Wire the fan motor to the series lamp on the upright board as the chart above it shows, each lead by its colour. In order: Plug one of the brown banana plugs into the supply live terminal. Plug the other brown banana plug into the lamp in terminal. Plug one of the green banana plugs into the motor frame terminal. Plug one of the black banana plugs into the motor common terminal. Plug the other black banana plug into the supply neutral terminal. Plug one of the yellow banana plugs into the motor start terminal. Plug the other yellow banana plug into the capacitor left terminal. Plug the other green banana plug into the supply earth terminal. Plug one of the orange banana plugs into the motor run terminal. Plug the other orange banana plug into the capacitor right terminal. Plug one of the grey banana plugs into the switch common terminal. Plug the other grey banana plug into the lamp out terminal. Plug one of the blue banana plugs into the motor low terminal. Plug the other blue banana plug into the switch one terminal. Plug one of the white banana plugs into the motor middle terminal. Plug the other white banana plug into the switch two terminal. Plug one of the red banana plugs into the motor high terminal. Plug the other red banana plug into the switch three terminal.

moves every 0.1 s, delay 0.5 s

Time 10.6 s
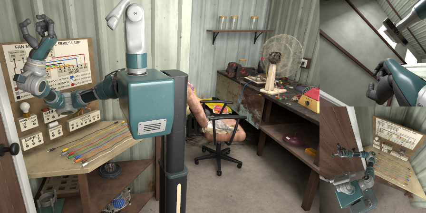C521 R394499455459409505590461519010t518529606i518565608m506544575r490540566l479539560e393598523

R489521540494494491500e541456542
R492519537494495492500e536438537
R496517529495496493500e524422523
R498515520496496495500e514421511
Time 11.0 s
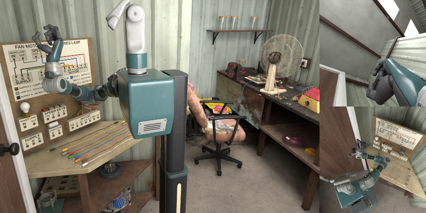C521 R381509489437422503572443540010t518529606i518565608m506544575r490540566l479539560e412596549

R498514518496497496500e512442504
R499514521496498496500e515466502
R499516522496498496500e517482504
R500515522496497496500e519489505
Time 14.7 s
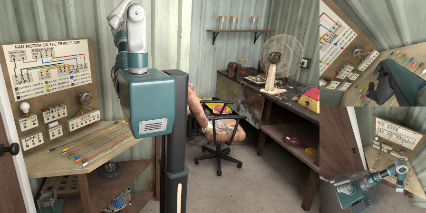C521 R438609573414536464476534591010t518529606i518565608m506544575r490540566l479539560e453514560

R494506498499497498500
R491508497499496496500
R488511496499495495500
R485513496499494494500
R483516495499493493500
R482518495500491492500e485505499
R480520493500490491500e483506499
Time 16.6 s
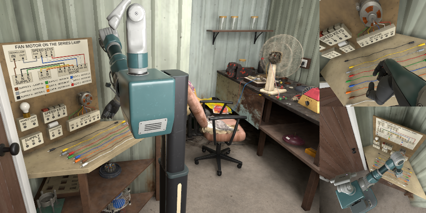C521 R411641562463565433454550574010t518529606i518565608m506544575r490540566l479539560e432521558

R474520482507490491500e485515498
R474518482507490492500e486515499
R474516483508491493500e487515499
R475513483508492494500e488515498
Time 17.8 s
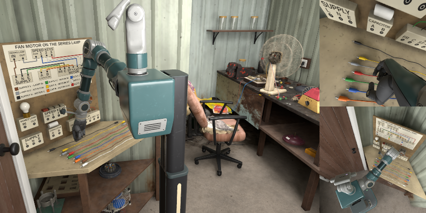C521 R378667542520585452445550566010t518529606i518565608m506544575r490540566l479539560e414538555

R488496493504500498500e498510501
R489495495504500498500e498509501
R491495495504500499500e498509501
R493495496503500499500e499507501
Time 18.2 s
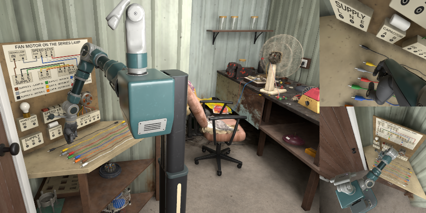C521 R370667538525588460444547568010t518529606i518565608m506544575r490540566l479539560e412541555

R495496497502501499500e500505501
R496496498502501500500e499504500
R498497498e499504500
R500498498501500500500e499503500
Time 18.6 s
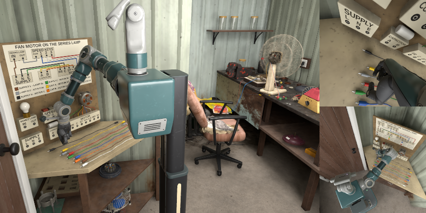C521 R364666535529590467446544572010t518529606i518565608m506544575r490540566l479539560e410546555

hold
hold
hold
hold
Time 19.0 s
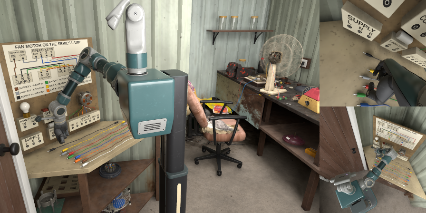C521 R361664534529591470447542574010t518529606i518565608m506544575r490540566l479539560e410547555

hold
R503498500
hold
hold
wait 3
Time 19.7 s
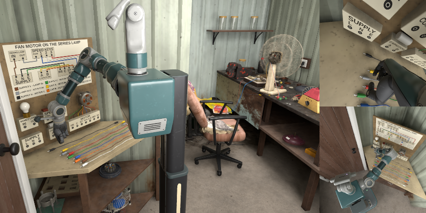C521 R361664534529591470447541574010t518529606i518565608m506544575r490540566l479539560e410547555

R502500499499499500500
R503500499498498501500e507507507
R504501499497498502500e511511511
R504501499496497503500e515515514
R503501498495496504500e519516516
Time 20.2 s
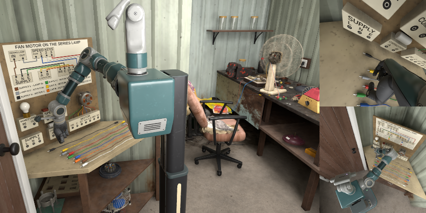C521 R361664534529591470447541574010t518529606i518565608m506544575r490540566l479539560e410547555

R504502498495495505500e522521517
R504502498495495506500e528523519
R504501498495495507500e530526518
R503501498494495508500e533529516
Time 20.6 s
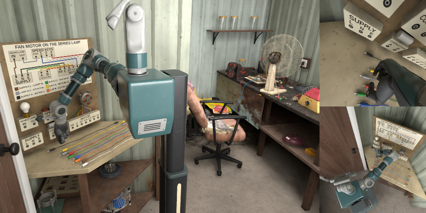C521 R362665534529590468444543571010t518529606i518565608m506544575r490540566l479539560e413549558

R502500498494495510500
R502500498495495511500
R502499499496495512500e538535507
R501499500497496512500e539538503
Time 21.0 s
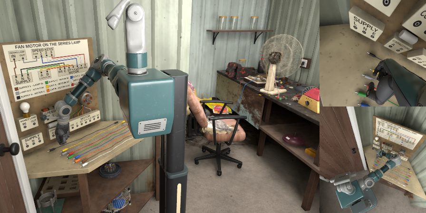C521 R363666533525590463436544563010t518529606i518565608m506544575r490540566l479539560e423558566

R501499501498497512500e540542498
R502499503500498512500e539542494
R503500504501500512500e538541490
R503500504501501512500e535541485
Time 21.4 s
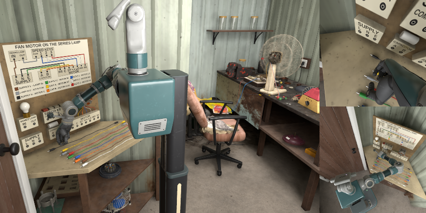C521 R363666533515589457426538555010t518529606i518565608m506544575r490540566l479539560e439572572

R504500505501501511500e533538482
R504500506502501509500e530535480
R505501506503502508500e526531479
R506502505503503507500e522527479
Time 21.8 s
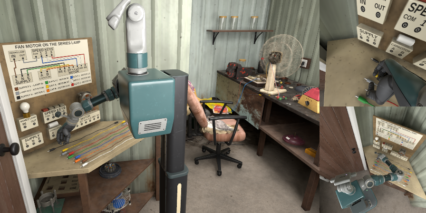C521 R363666534501590456418525551010t518529606i518565608m506544575r490540566l479539560e456589572

R506502505503503506500e519524480
R506502504503502505500e515520481
R505502504502502503500e512515484
R504502503502502502500e508511487
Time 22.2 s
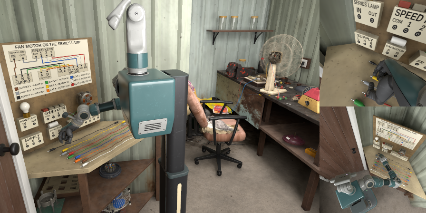C521 R363666537486590458416512552010t518529606i518565608m506544575r490540566l479539560e470606565

R503501501e505508492
R502500500501501501500e503504496
hold
hold
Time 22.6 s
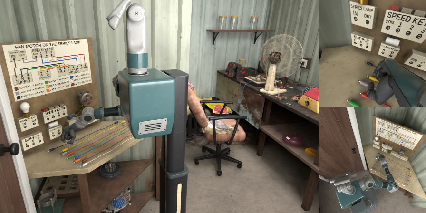C521 R366667539478590462417503556010t518529606i518565608m506544575r490540566l479539560e479616556

hold
hold
hold
R500500499
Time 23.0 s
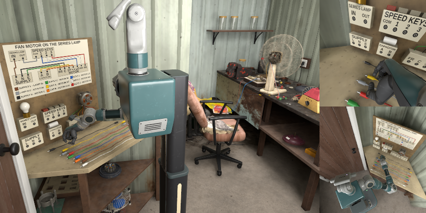C521 R366668540475590465418500557010t518529606i518565608m506544575r490540566l479539560e482620551

hold
R499500499
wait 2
R498504495
R496510490500501500500
R493516487
R491520485500501500500
R492521487
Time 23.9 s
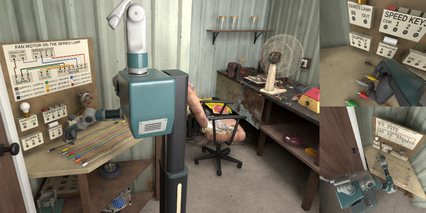C521 R366668540475590464418500557010t518529606i518565608m506544575r490540566l479539560e482620551

R495519490500501500500
R498514494
R500510497
hold
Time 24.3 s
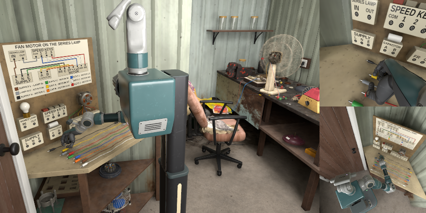C521 R364673536475590465419500558010t518529606i518565608m506544575r490540566l479539560e480624548

R501503499499500500500r500500501
R500503500
Rt500503500i500497500
Rt500505500i501495500
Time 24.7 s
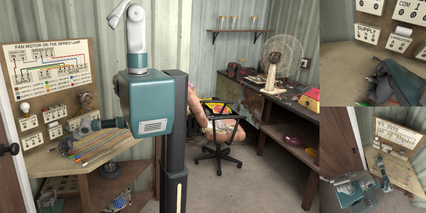C521 R362681533474590465419500559010t518529606i518565608m506544575r490540565l479539560e477629543

hold
Ri501495500
Ri500495500
Rt499501500i500495500
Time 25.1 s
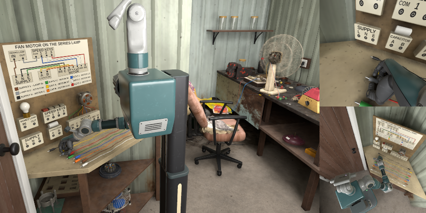C521 R362681533474590465419500559010t518529606i518565608m506544575r490539566l479539560e477629542

Rt499502500i500495500
Rt500500499i500498499m500500499r500501500
Rt501504497i501496497m500500497r500501498l500500498
Rt501508495i502493494r500500497l501500497
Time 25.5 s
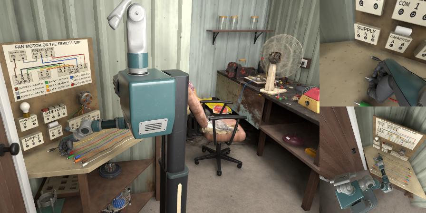C521 R362681533474590465419499559002t518534606i519559608m506544575r490539566l479539560e477629542

Rm500500497r500500497
Rt500510495i501491495m500500497r500500497l501501497
Ri501491496m500500497r500500497
Rm500500497r500500497l500500498
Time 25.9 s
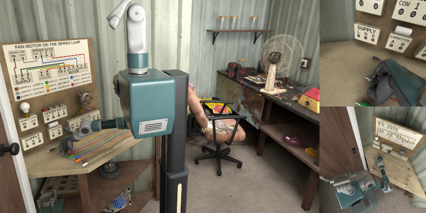C521 R362681533474590465419500559002t518534607i518556608m506544574r490540565l478539560e477629542

Rm500500497r500501497l500500498
hold
Rm500500497r500501498l500501498
R500501498
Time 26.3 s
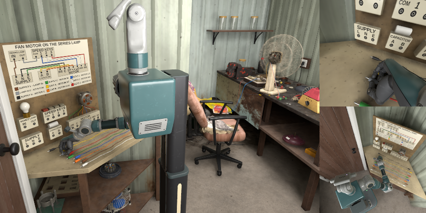C521 R361681533474590465419500559002t518534607i519556607m506544570r490540561l479540556e477629542

R498500495m500500497r500501498l500501498
R495499491
R494498486500498500500m500501498r499501499l500501499
R493496483500496500500t501507497i501494497r499502499l500501499
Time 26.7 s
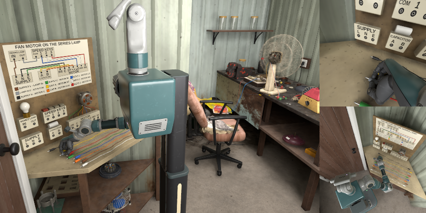C521 R362681533474590465419500559001t518534607i519556608m506544567r490541558l478540553e477629543

R495495483500493500500t500505498i500496498
R498497483500491500500r500501500
R501499483500488500500i501496498l501500501
R503499483500487500500m500500501
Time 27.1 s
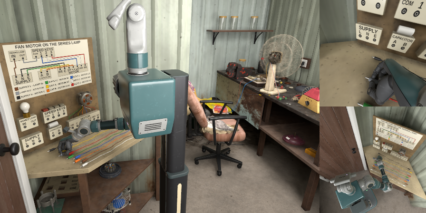C521 R360681531475590464419500559001t518534606i519556608m506544564r490541556l478541551e476630542

R505500485500486500500
R506501486500486500500
R506501488500487500500
R505502489499489500500
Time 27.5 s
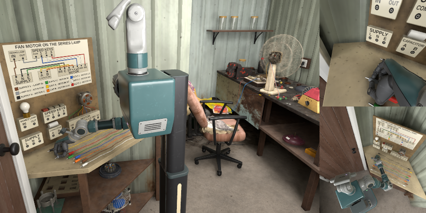C521 R358680523479590462413501549002t518534607i518556608m506545563r490543556l478542551e473630543

R504503491499492500500
R503502494500495500500t500503498i500497498
R502501497500497500500t500501500i500499500
R502501498500499500500t500499500i500501500
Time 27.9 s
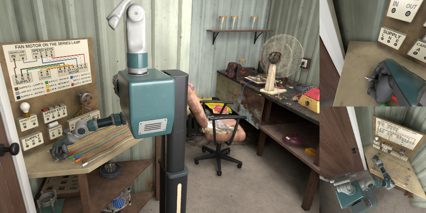C521 R361680517487590459405500530002t518534607i519556608m506545564r490543556l478542551e470624550

R501501499t500498500i500502500
Rt500497500i500503500
Rt500497500i500503500
Rt500495501i499507500m500499503r500499502l500499501
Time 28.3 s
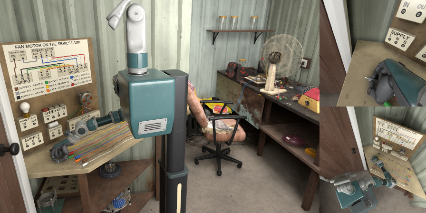C521 R362681514492590457402501520002t518534606i519557608m506545564r490543556l478542551e467619555

Rt500497500i499505500m500499505r500500504l501497503
Rt500499500m500500506r500499504l500499503
Rm500500506r500497504l501498503
Rm500499505r500498504l500499505
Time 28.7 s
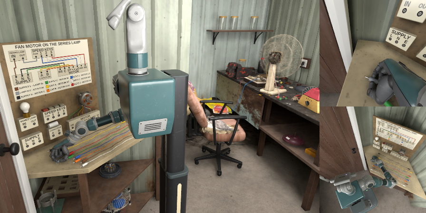C521 R362682514492590457402501519005t518532606i519559608m506545564r490543556l478542551e467619555

Rm500499504r500499505
Rm500500502
hold
Rr500500501
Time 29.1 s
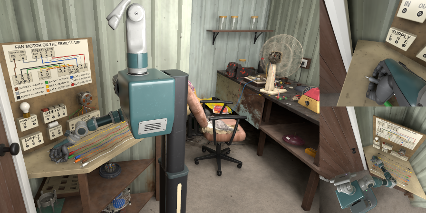C521 R362681514492590457402501519011t518529606i518564608m506544569r490542560l478540554e467619555

R501496499
R501484499l501500501e499490508
R501469499e500485513
R503456500e502482515
R511453501500501500500
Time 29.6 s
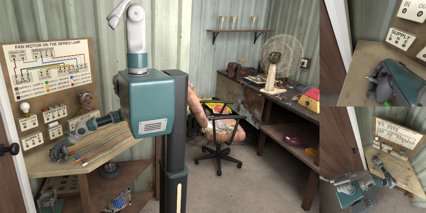C521 R362681514492590457402501519010t518529606i518565608m506543574r490540565l478539559e467619555

R529464506499504500500
R546479511498508500500
R555489514499509501500
R557495514499510501500
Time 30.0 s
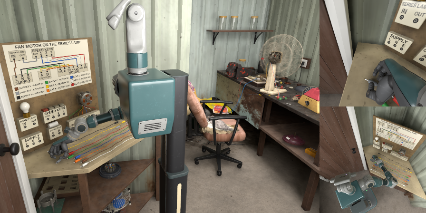C521 R362675514492590457402500519010t518529606i518565608m506544574r490540566l479539560e467616558

R557500514498511501500e569489471
R552505512498512501500e563491464
R541513509498514501500e550501457
R527520506498515500500
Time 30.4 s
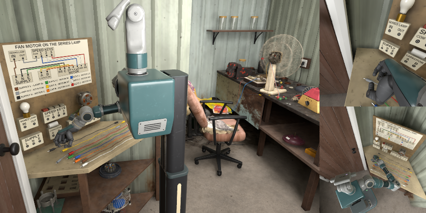C521 R373659517489589456403501526010t518529606i518565608m506544574r490540566l479539560e480610560

R512522502498512500500
R502520500499507500500
R499512499
R499504499500501500500
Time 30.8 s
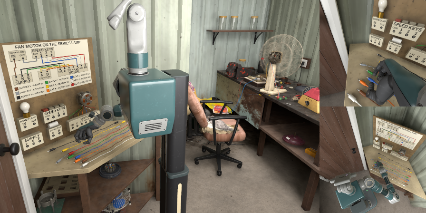C521 R397659523480588457409500541010t518529606i518565608m506544574r490540566l479539560e510607548

hold
hold
R496502492
R491507486500501500500
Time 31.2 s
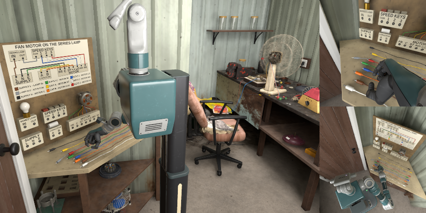C521 R404667525472587459417500556010t518529606i518565608m506544574r490540566l479539560e520612533

R486513480
R485519479500502500500
R490523485
R496524493
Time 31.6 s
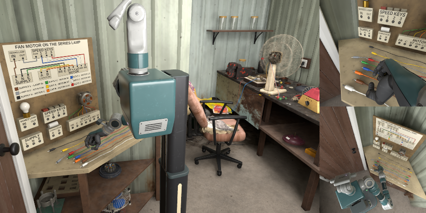C521 R404668525472587459418500557010t518529606i518565608m506544574r490540566l479539560e520613532

R500518498
R500511499
R500505500
hold
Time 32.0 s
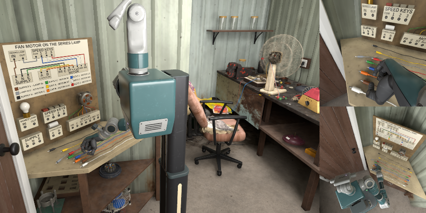C521 R399674518471586459419500558010t518529606i518565608m506544574r490540566l479539560e516622524

R500501499i500500499
Rt500503500i500497500
Rt500505500i501495500
hold
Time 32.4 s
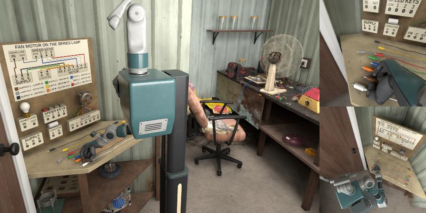C521 R398681517471586459419500559010t518529606i518565608m506544574r490540566l479539560e514625521

Ri501495500
Ri500495500
Rt499502500i500495500
Rt500500499i500498499
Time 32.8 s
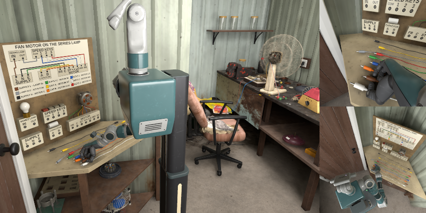C521 R398682517471586459419500559008t518530607i518563608m506544574r490540566l479539560e514625521

Rt500505498i501494497m500500498r500500498l500501498
Rt501509496i502491495m500500497r500500497l500500497
Rt501510496i502490495m500500497
Rt501509495m500500497r500500497l501500497
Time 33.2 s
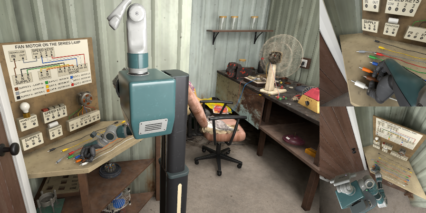C521 R398682517471587459419500559003t518534607i519558608m506544574r490540566l479539560e514625521

Rm500500497r500500497
Rt501510495i501490495m500500497l501501498
Rm500500497r500500497l500500498
hold
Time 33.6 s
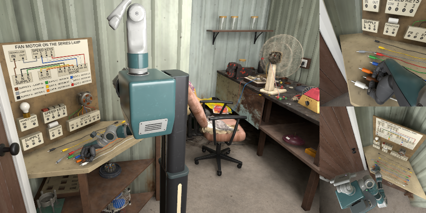C521 R398682517471587459419500559001t518534606i519556608m506544572r490540564l479539558e514625521

Ri500490494m500500497r500501497l500500498
hold
R500499499m500500497r500501498l500501498
R500495499e499494503
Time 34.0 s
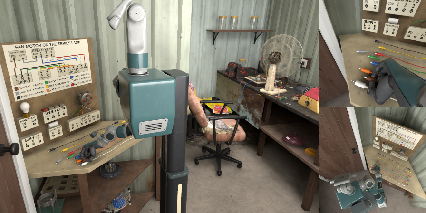C521 R398682517471587459419500559000t518534606i520556608m506544568r490540561l479540555e514625521

R500488499e499486502
R500481499m500501499r499501499l500501499e499480501
R500475499e500478502
R499474499e500478502
